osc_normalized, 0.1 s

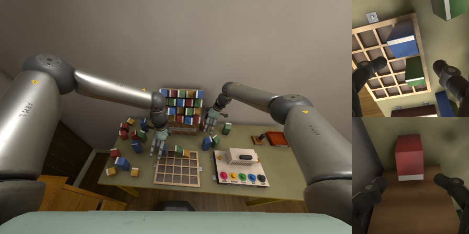R 674 -220 101, 4 25 -97, -99 15 0, 60, tips 0 -40 145, 23 102 129, 0 38 146, -23 102 129. L 472 72 163, 0 -1 -100, 93 -37 1, 60, tips 0 39 145, 23 -102 130, 0 -38 146, -23 -102 130. Base. Camera 135 -1 768, 66 0 -75, 1 -100 0

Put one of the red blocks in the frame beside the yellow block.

[0.000, 0.000, 0.000, 0.000, 0.000, 0.000, 0.04, 0.000, 0.000, 0.000, 0.000, 0.000, 0.000, 0.000, 0.000, 0.000, 0.000, 0.000, 0.000, 0.032, 0.150, 0.004, -0.003, -0.004, -0.099, 0.04, 0.000, 0.000, 0.000, 0.000, 0.000, 0.000, 0.000, 0.000, 0.000, 0.000, 0.000, 0.000, 0.000, 0.000, 0.000]
